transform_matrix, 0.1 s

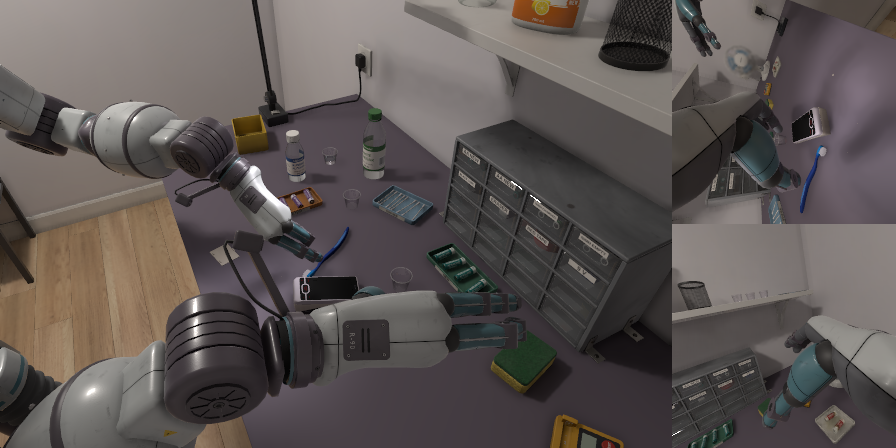R 610 -223 300, 70 41 -59, 68 -63 37, 119, tips 21 -14 152, 30 130 154, 6 130 155. L 528 146 107, 57 13 -81, -26 97 -3, 55, tips 22 -7 153, 21 -109 154, 9 -54 93. Camera 412 -498 703, 21 73 -65, 95 -31 -3
right matrix: 0.216 0.683 0.698 0.610 0.663 -0.627 0.408 -0.223 0.716 0.375 -0.589 0.300; gripper: 0.119; thumb: 0.021 -0.014 0.152; index: 0.030 0.130 0.154; middle: 0.006 0.130 0.155
left matrix: -0.780 -0.260 0.569 0.528 -0.227 0.965 0.130 0.146 -0.583 -0.027 -0.812 0.107; gripper: 0.055; thumb: 0.022 -0.007 0.153; index: 0.021 -0.109 0.154; middle: 0.009 -0.054 0.093

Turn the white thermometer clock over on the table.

right matrix: 0.216 0.683 0.698 0.610 0.663 -0.627 0.408 -0.223 0.716 0.375 -0.589 0.299
left matrix: -0.732 -0.049 0.680 0.517 -0.063 0.998 0.004 0.122 -0.678 -0.040 -0.734 0.087; middle: 0.009 -0.055 0.094
